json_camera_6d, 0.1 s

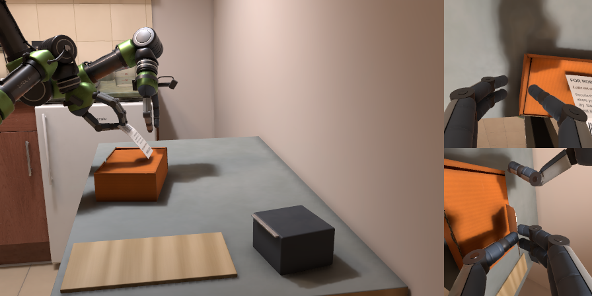R -267 -66 1236, 83 54 14, 56 -80 -23, 0, tips 0 -7 144, 12 6 146, -12 6 146. L -205 -68 1370, 4 96 28, -1 28 -96, 30, tips 0 24 145, 12 -23 146, -12 -23 147. Base. Camera 444, 0 -96 -27
{"right": {"position": [-0.267, -0.066, 1.236], "rotation": [0.009, -0.268, 0.963, 0.555, -0.800, -0.228], "gripper": 0.000, "thumb": [0.000, -0.007, 0.144], "index": [0.012, 0.006, 0.146], "middle": [-0.012, 0.006, 0.146]}, "left": {"position": [-0.205, -0.068, 1.370], "rotation": [0.999, -0.041, -0.019, -0.007, 0.280, -0.960], "gripper": 0.030, "thumb": [0.000, 0.024, 0.145], "index": [0.012, -0.023, 0.146], "middle": [-0.012, -0.023, 0.147]}, "base": [0.000, 0.000, 0.000]}

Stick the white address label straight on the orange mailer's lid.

{"right": {"position": [-0.265, -0.045, 1.241], "rotation": [-0.009, -0.268, 0.963, 0.575, -0.790, -0.214], "gripper": 0.000, "thumb": [0.000, 0.008, 0.136], "index": [0.012, -0.008, 0.138], "middle": [-0.012, -0.008, 0.139]}, "left": {"position": [-0.203, -0.052, 1.332], "rotation": [0.999, -0.041, -0.019, -0.007, 0.280, -0.960], "gripper": 0.030, "thumb": [0.000, 0.024, 0.146], "index": [0.012, -0.023, 0.147], "middle": [-0.012, -0.023, 0.147]}, "base": [0.000, 0.000, 0.000]}
